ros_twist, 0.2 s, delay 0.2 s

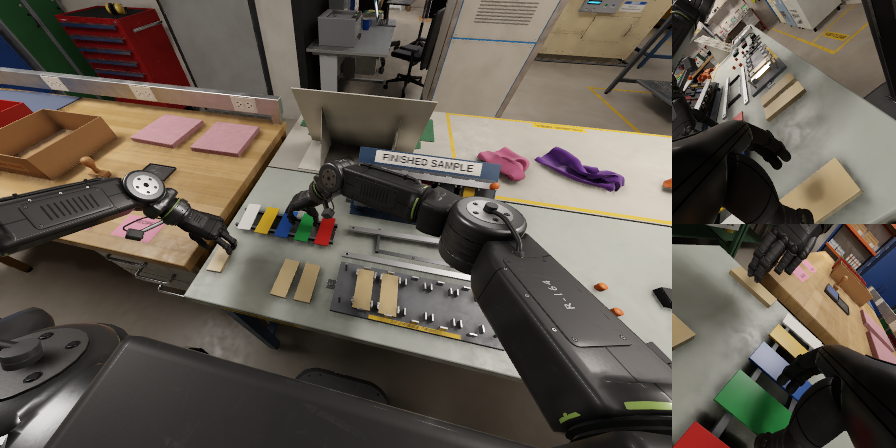R 502 198 918, 0 0 -100, 0 100 0, 49, tips 13 8 105, 20 70 106, 5 70 105, -8 34 55, -18 33 50. L 362 384 927, 0 0 -100, -9 100 0, 49, tips 13 -8 104, 20 -70 105, 5 -71 106, -8 -34 56, -18 -32 50. Base. Camera 127 20 1426, 60 14 -79, 22 -97 0

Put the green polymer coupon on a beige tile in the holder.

right_twist: {linear: {x: 0.002, y: 0.001, z: -0.007}, angular: {x: 0.00, y: 0.00, z: 0.00}}
right_gripper: {position: 0.050}
right_thumb: {thumb_x: 0.000, thumb_y: 0.000, thumb_z: 0.000}
right_index: {index_x: 0.000, index_y: 0.000, index_z: 0.000}
right_middle: {middle_x: 0.000, middle_y: 0.000, middle_z: 0.000}
right_ring: {ring_x: 0.000, ring_y: 0.000, ring_z: 0.000}
right_little: {little_x: 0.000, little_y: 0.000, little_z: 0.000}
left_twist: {linear: {x: 0.000, y: 0.000, z: 0.000}, angular: {x: 0.00, y: 0.00, z: 0.00}}
left_gripper: {position: 0.050}
left_thumb: {thumb_x: 0.000, thumb_y: 0.000, thumb_z: 0.000}
left_index: {index_x: 0.000, index_y: 0.000, index_z: 0.000}
left_middle: {middle_x: 0.000, middle_y: 0.000, middle_z: 0.000}
left_ring: {ring_x: 0.000, ring_y: 0.000, ring_z: 0.000}
left_little: {little_x: 0.000, little_y: 0.000, little_z: 0.000}
cmd_vel: {linear: {x: 0.000, y: 0.000}, angular: {z: 0.00}}
